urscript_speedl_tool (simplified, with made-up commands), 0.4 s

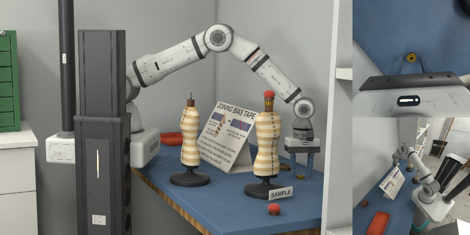R 433 471 1687, 0 100 0, -100 0 -9, 46. Base. Camera 495, 0 17 99, 100 -1 0

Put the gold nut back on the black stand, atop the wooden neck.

speedl(in_tool([0.000, 0.001, 0.013, 0.00, 0.00, -0.02]), a=5)
rq_move(241)
set_base([0.000, 0.000, 0.000])
